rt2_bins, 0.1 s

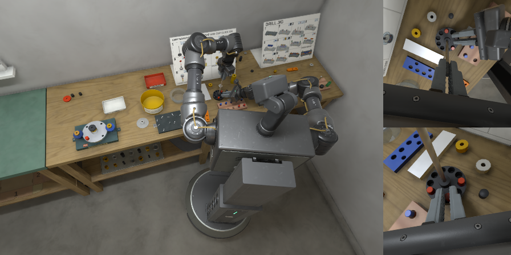R 567 73 39, 32 70 -64, 91 -42 0, 10. L 579 104 196, 0 0 -100, -82 -58 0, 7. Base. Camera -361 281 1244, 48 -1 -88, 7 -100 4

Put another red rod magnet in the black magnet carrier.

0 128 128 128 128 128 128 217 128 128 128 128 128 128 255 128 128 128
